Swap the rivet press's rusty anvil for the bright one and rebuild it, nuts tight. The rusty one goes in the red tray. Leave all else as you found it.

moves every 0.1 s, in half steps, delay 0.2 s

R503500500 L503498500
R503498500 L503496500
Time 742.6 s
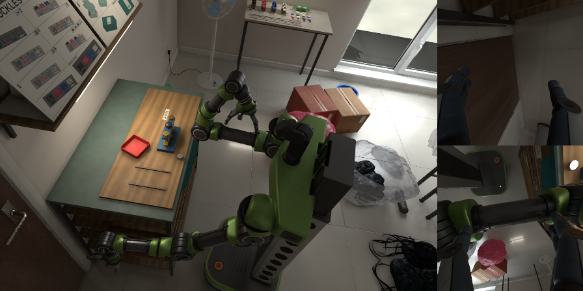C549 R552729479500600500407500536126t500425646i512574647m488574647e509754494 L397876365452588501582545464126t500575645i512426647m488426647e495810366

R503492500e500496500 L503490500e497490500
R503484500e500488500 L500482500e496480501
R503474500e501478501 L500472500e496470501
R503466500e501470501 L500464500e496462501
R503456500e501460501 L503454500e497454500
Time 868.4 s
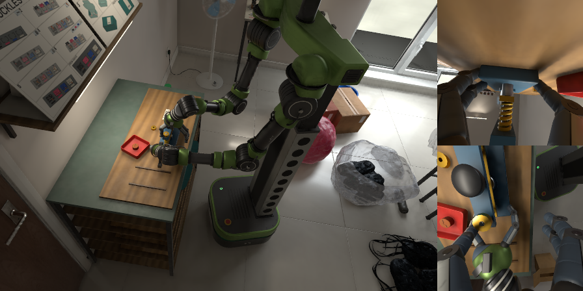C549 R472764487501600500599499486110t500436646i512564647m488563647e549743535 L462788486511569572401502513080t500547645i512448646m488454646e559743444

R501500504
R502500502
hold
hold
R514500509
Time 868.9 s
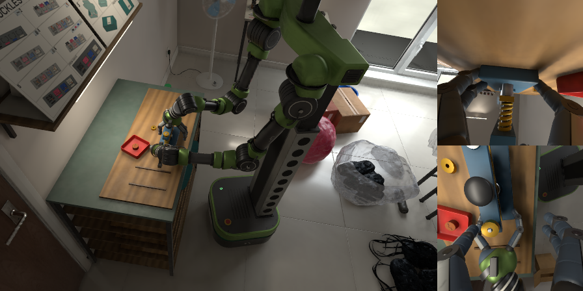C549 R471764489500600500599500487110t500436646i512564647m488563647e549744536 L462788486511569571401502513080t500547645i512448646m488454646e559743444

R528500519
R546500525
R556498523
R560498506
R558500482
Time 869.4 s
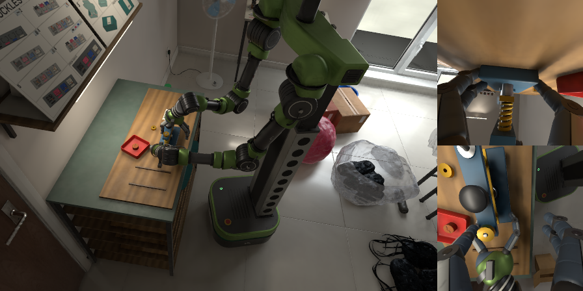C549 R474764491500600500599500487111t500435646i512564647m488563647e552745539 L462788486511569572401502513080t500547645i512448646m488454646e559743444

R540500457
R516500439t500504501
R498500433t500503500
R482502444
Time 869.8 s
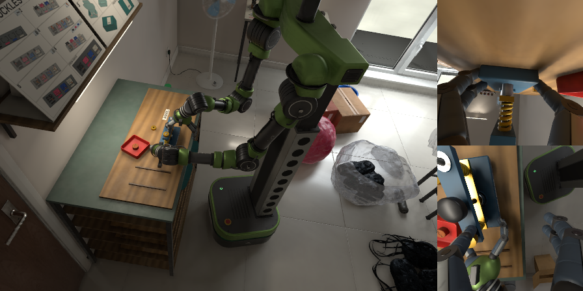C549 R483764492500600501599500485113t500434645i512564647m488563647e557746541 L462788486511569571401502513080t500547645i512448646m488454646e559743444

R459500470
R442498496t500498500
R437498530
R445498552
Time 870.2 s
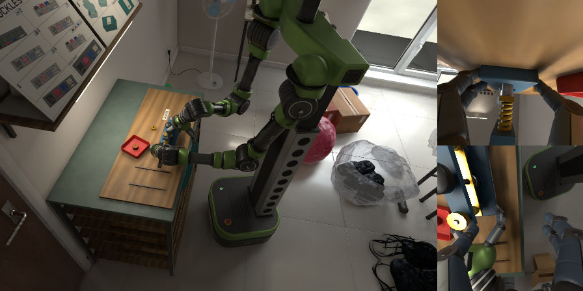C549 R481764482500600501599500486109t500437646i512564647m488563647e553744536 L462788486511569572401502513080t500547645i512447646m488454646e559743444

R467498548
R486498530
hold
hold
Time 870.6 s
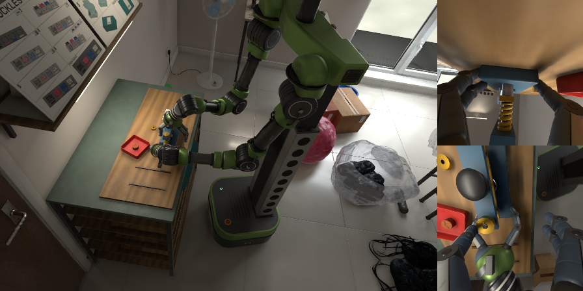C549 R471764488501600500599499487111t500435646i512564647m488563647e549744536 L462788486511569571401502513080t500547645i512447646m488454646e559743444

hold
R486500501500492500500t500504500i500497500m500497500
R470500502500484500500t500511500i500489500m500489500
R458500505500478500500t500511500
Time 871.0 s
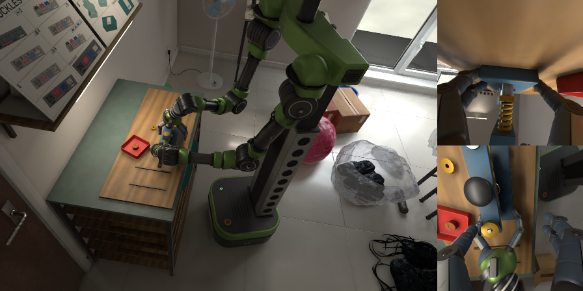C549 R471764489500600500599500487111t500435646i512564647m488563647e549744536 L462788486511569571401502513080t500547645i512447646m488454646e559743444

R458500505500474500500t500511500i500489500m500489500
R468500503498474500500t500511500i500489500m500489500
R480498502498474500500t500511500i500489500m500489500
R492500502498474500500t500511500i500489500m500489500
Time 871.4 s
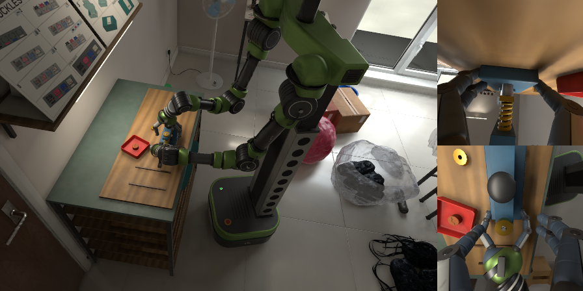C549 R464764490501600501600499499086t500448646i512551647m488551647e546743536 L462788486511569571401502513080t500547645i512447646m488454646e559743444

R498500502500474502500t500511500i500489500m500488500
R500500502500474502500t500512500i500488500m500488500
R502498500500474500500t500512500i500488500m500488500
R502498500500474500500t500512500i500488500m500488500
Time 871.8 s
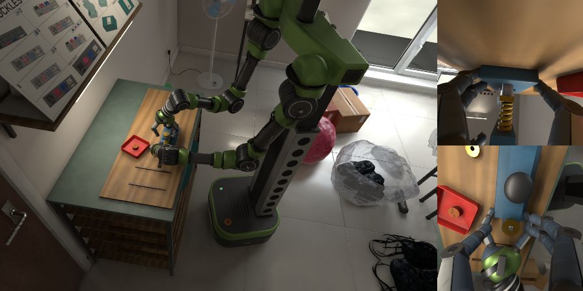C549 R462764490500600500599500515059t500462646i512538647m488537647e545743536 L462788486511569571401502513080t500547645i512447646m488454646e559743444

R502498500500476500500t500513500i500487500m500487500
R502498502500482500500t500513500i500487500m500487500
Rt500503499i500497499m500497499
Rt500509497i500493498m500493498
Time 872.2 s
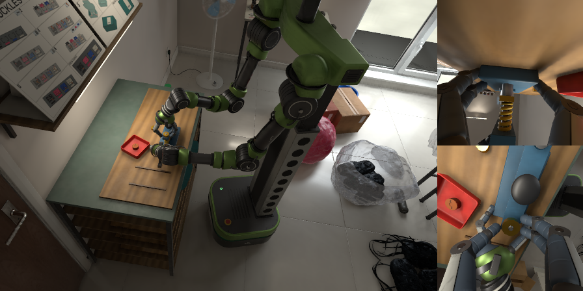C549 R462764490500600501596500529029t500477646i512523647m488522647e546743537 L462788486511569571401502513080t500547645i512447646m488454646e559743444

Rt500516493i500488495m500488495
hold
R502498500498504500500i500489497
R502498500500528500500i500490497m500490497
R500498502500556500500
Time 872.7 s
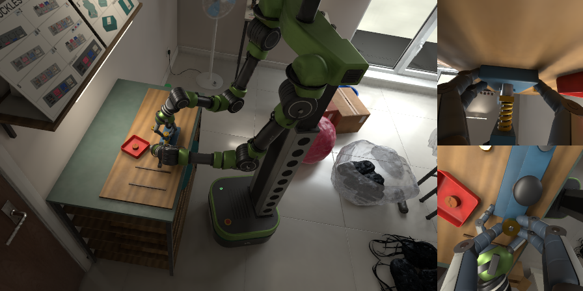C549 R462764490500600501595499532019t500482645i512518646m488517646e546743538 L462788486511569572401502513080t500547645i512447646m488454646e560743444

R500498502500586500500
R501498504500608502500t500516494i500488496m500488496
R503498504502620502500t500514495i500490497m500490497
R503498504502624502500t500515494i500489496m500489496
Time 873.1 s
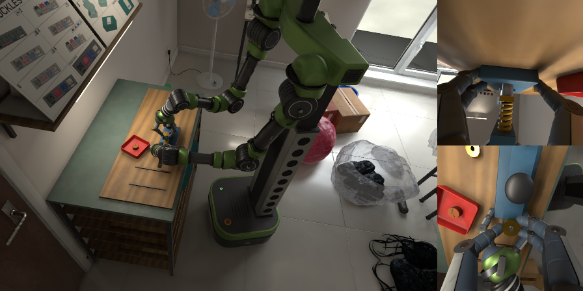C549 R462764490501600500600499506019t500482645i512518646m488517646e545742536 L462788486511569571401502513080t500547645i512447646m488454646e560743444

R503498504502614502500t500517493i500488496m500487495
R503498504502596502500t500519492i500486495m500486495
R503496504502564502500t500520492i500485495m500485495
Lt500457489i500540493m500531496
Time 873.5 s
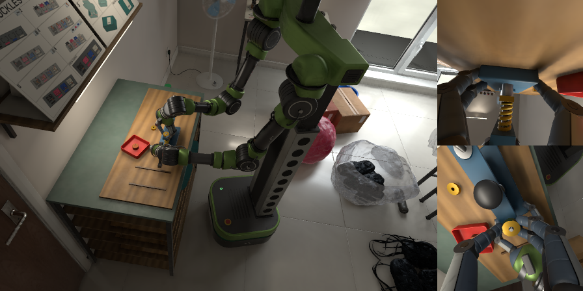C549 R462764490501600500581499442019t500482645i512518646m488517646e540740530 L462788486511569572401502513080t500547645i512447646m488454646e560743444

R500498502m500484494
R500498502500504500500
hold
hold
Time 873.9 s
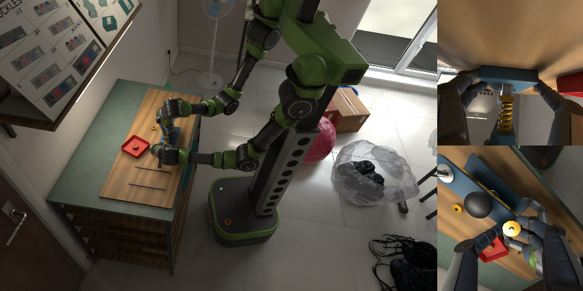C549 R462764491500600500563500422019t500482645i512518646m488518646e537738527 L462788486511569572401502513080t500547645i512447646m488454646e560743444

hold
Rt500514494i500489496m500487495
R502500502t500505499i500496499m500496499
Rt500499500i500501500m500501500
Rt500498500i500502500m500502500
R502490500500498500500t500497500i500503500m500503500
R500476500500492500500t500496500i500504500m500503500
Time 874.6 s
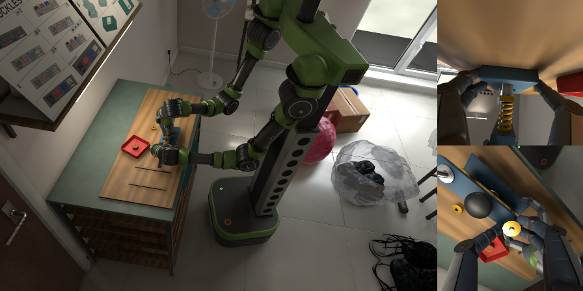C549 R462764491500600500562500422022t500481645i512520647m488520647e537738527 L462788486511569572401502513080t500547645i512448646m488454646e559743444

R500452500500488500500t500487500i500512500m500512500
R500436502500486500500t500485500i500514500m500514500
R497434507500486500500
R492444518500484500500
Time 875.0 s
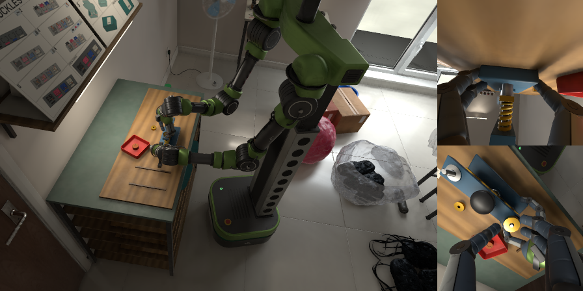C549 R462760491500600500566500425038t500472645i512528647m488527647e537737527 L462788486511569572401502513080t500547645i512447646m488454646e559743444

R478464539500480500500
R464484561500474500500
R452502582500468500500
R445514591500464500500
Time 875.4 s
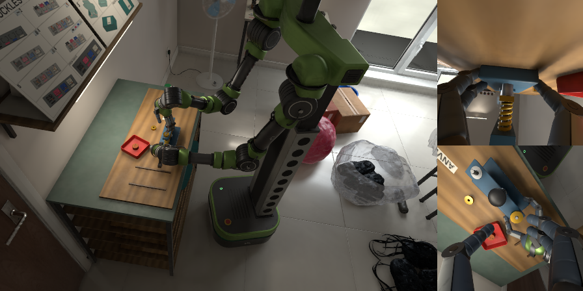C549 R460751494500600500573500432055t500464645i512536647m488536647e534736526 L462788486511569572401502513080t500547645i512448646m488454646e559743444

R448522584500466500500
R456528573498466502500
R464546561500466502500t500499501
R468568554500464502500
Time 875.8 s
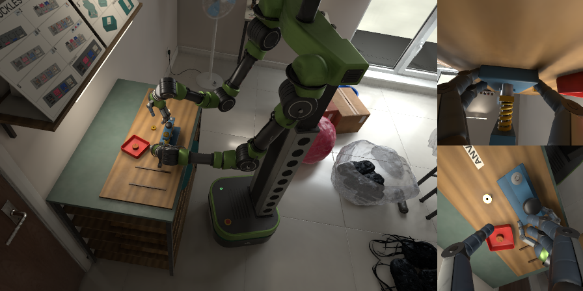C549 R451753508501600500585499447055t500464645i512536647m488536647e533738533 L462788486511569571401502513080t500547645i512447646m488454646e560743444

R469590549500462500500
R473604546498460500500
R476602542498464502500
R481592535498468502500
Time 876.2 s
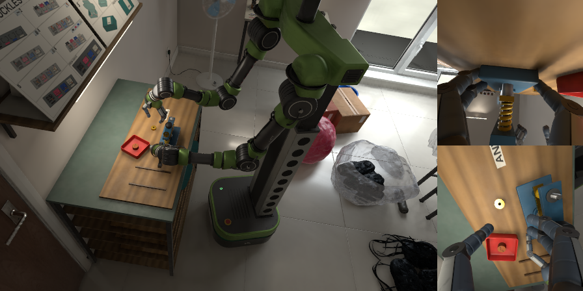C549 R445765518501600501594499467056t500463646i512536647m488536647e536740539 L462788486511569571401502513080t500547645i512447646m488454646e560743444

R487568525500476502500
R492548518500484502500
R496526511
hold
